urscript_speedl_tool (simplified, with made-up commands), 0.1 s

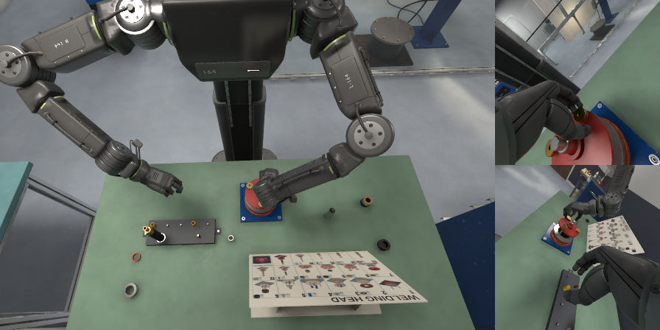R -264 732 303, 0 100 0, 97 0 -24, 37, tips 12 15 105, 20 64 105, 5 64 106, -9 34 55, -18 33 50. L 69 821 344, 1 100 0, -15 0 -99, 29, tips 12 -15 105, 19 -59 105, 4 -54 103, -8 -34 55, -17 -33 50. Base. Camera 936, -2 89 46, 100 2 0

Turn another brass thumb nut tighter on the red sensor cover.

right: speedl(in_tool([0.002, -0.003, -0.001, 0.00, 0.00, 0.00]), a=5)
right: rq_move(139)
right: set_thumb([0.000, 0.000, 0.000])
right: set_index([0.000, 0.000, 0.000])
right: set_middle([0.000, 0.000, 0.000])
right: set_ring([0.000, 0.000, 0.000])
right: set_little([0.000, 0.000, 0.000])
left: speedl(in_tool([0.000, 0.000, 0.000, 0.00, 0.00, 0.00]), a=5)
left: rq_move(165)
left: set_thumb([0.000, 0.000, 0.000])
left: set_index([0.000, 0.000, 0.000])
left: set_middle([-0.004, -0.023, 0.007])
left: set_ring([0.000, 0.000, 0.000])
left: set_little([0.000, 0.000, 0.000])
set_base([0.000, 0.000, 0.00])
